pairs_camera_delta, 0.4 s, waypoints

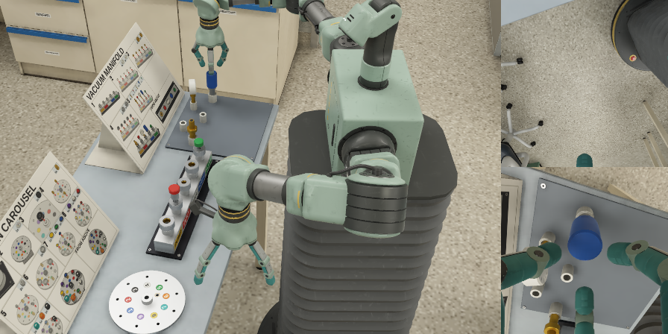R -129 -333 2094, -1 74 68, 90 30 -32, 45, tips 0 -31 146, 26 15 146, -26 15 147. L -32 194 1300, -1 73 68, 0 -68 73, 142, tips 0 82 147, 71 -41 147, -71 -41 147. Base. Camera 2190, 1 -73 -68

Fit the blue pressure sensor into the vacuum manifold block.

R: position x=+0 y=+21 z=+30 rotation rx=+0.4 ry=+1.0 rz=+1.0 grip=+1 thumb thumb_x=+0 thumb_y=+0 thumb_z=+0 index index_x=+0 index_y=+0 index_z=+0 middle middle_x=+0 middle_y=+1 middle_z=+0 | L: position x=+0 y=+0 z=+0 | base forward=+0 left=+0 turn_left=+0.0
